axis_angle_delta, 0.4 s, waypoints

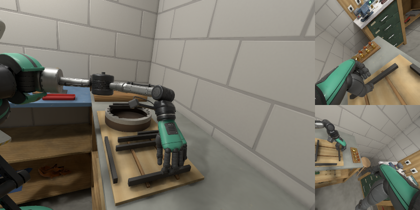R 422 -87 1193, 0 0 -100, 100 0 0, 96, tips 15 -12 123, 21 106 124, 4 106 125, -13 107 122, -28 104 102. L 698 166 917, 0 0 -100, -64 77 0, 21, tips 15 -29 125, 21 -65 125, 4 -65 125, -13 -66 122, -27 -67 109. Camera 749 -211 1239, -23 91 -33, 94 30 15

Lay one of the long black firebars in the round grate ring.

right position: 0.0 0.0 0.0; rotation: 0.02 -0.05 -1.00 0.1
left position: 0.1 -0.1 -2.7; thumb: 0.0 0.0 0.0; index: 0.0 0.0 0.0; middle: 0.0 -0.1 0.0; little: 0.0 0.0 0.0
